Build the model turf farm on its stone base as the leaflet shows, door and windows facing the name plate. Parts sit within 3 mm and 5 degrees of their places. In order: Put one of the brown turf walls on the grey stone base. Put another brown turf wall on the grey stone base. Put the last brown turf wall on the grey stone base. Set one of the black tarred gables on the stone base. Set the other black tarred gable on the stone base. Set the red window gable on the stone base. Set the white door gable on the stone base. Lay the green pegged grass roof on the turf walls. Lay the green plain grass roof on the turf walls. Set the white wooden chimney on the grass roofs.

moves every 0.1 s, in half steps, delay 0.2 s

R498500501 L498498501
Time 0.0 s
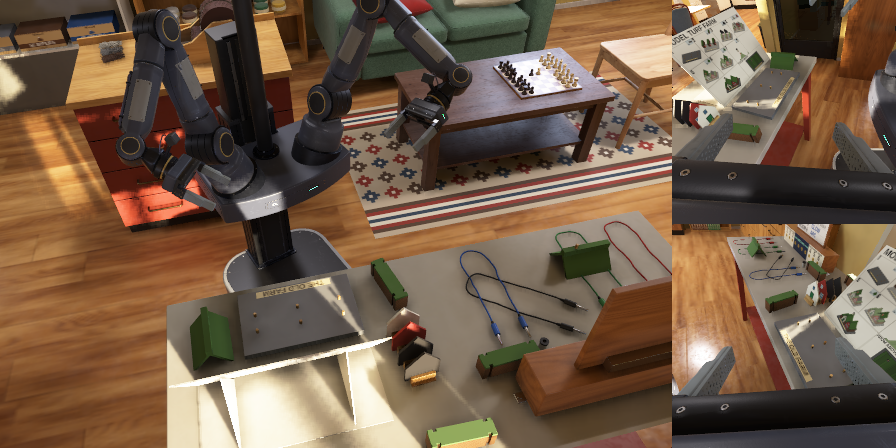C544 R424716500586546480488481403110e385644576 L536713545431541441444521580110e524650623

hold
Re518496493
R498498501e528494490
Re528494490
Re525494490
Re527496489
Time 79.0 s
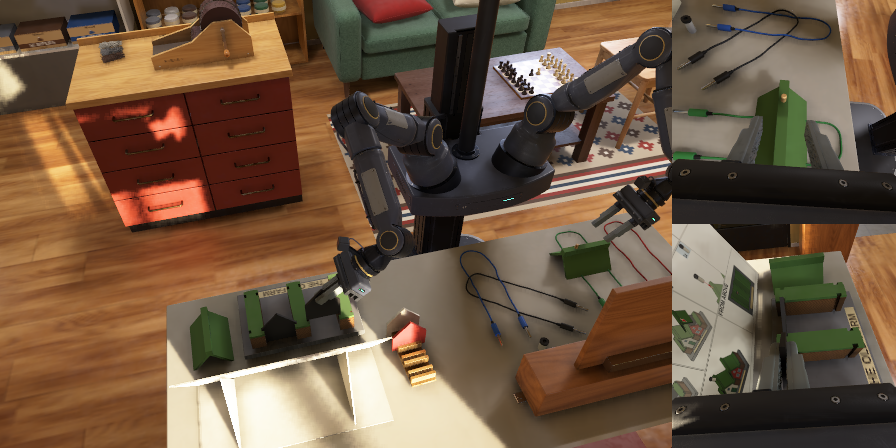C544 R482751445424562482478500597005e507676521 L665758500429569485478500598046e694661562

R501508502
R500512503
R500510503
R501510502
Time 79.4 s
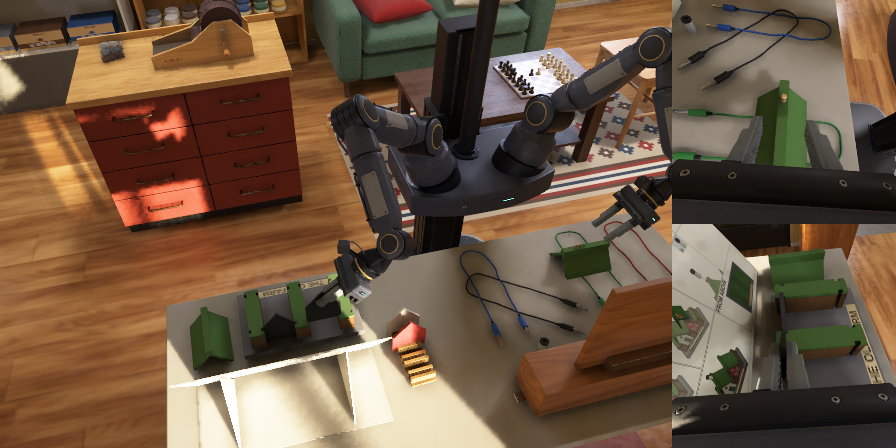C544 R482753445424562482478500597005e507677520 L665758500429569485478500598046e694661562

R501508502
R501508502
R500510503
R500510503
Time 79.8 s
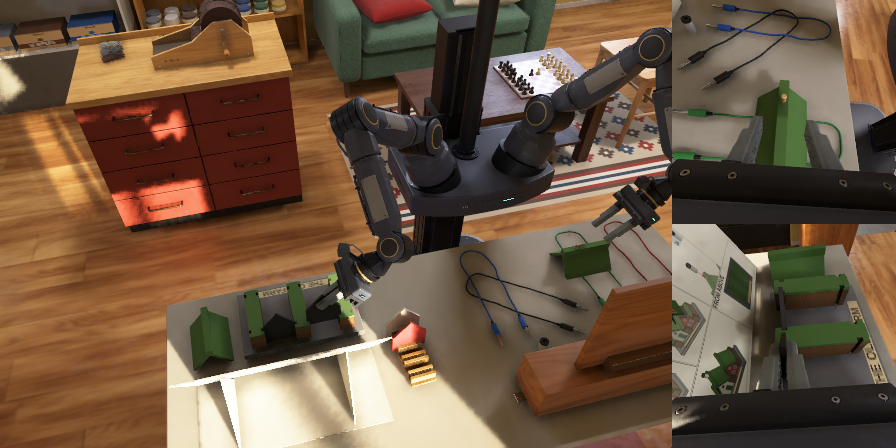C544 R482756445424562482478500597005e506678519 L665758500429569485478500598046e694661562

R500510500
R500510500
R500508503
R500508503
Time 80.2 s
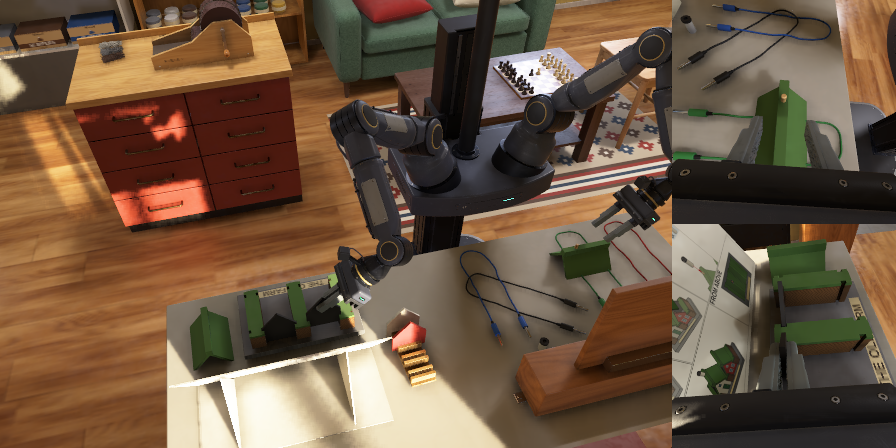C544 R482759445424562482478500597005e506679518 L665758500429569485478500598046e694661562

R500510503
R501510502e493512495
R501508502
R500510503
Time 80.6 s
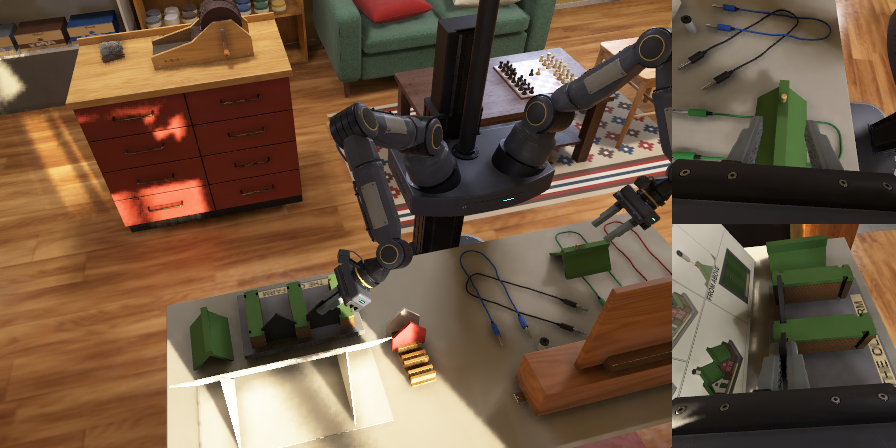C544 R482761445424562482478500597005e506680517 L665758500429569485478500598046e694661562

R500510503
R500510503
R501508502
R501506502
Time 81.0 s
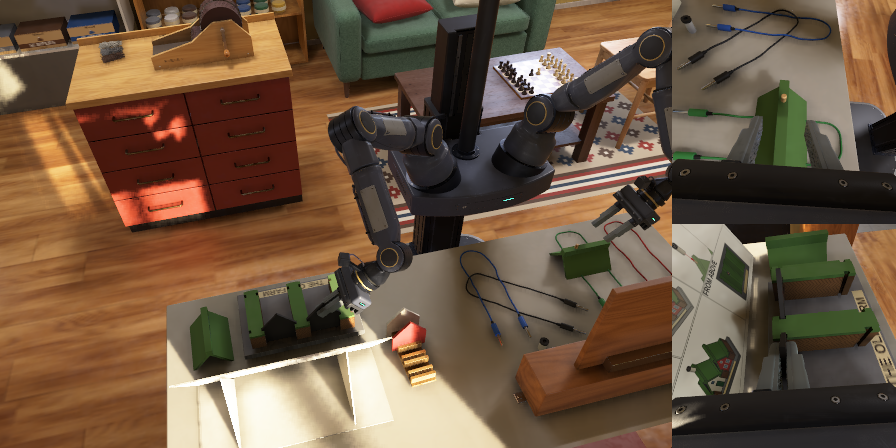C544 R482764445424562482478500597005e505682517 L665758500429569485478500598046e694661562

R501506502
hold
hold
R498498501
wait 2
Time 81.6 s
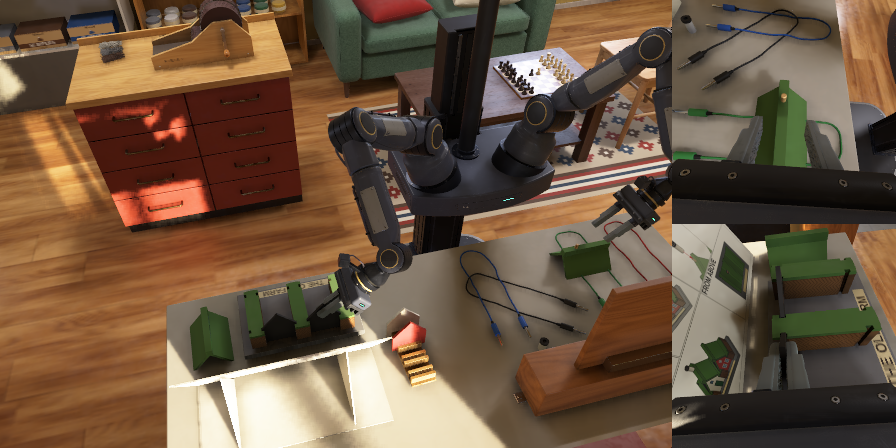C544 R482764445424562482478500597005e505683516 L665758501429569485478500598046e694661562

hold
hold
R501500502500500500521
hold
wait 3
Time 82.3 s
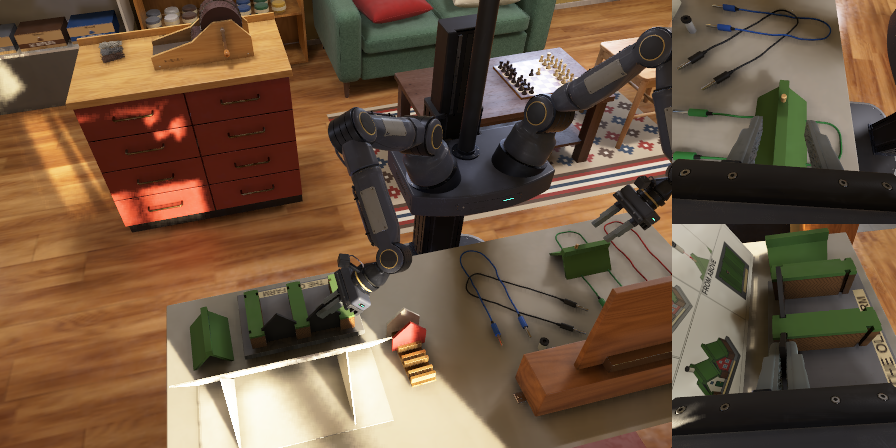C544 R482764445424562482478500597005e505683516 L665758500429569485478500598046e694661562

hold
R505488503
R512472506
R525458503
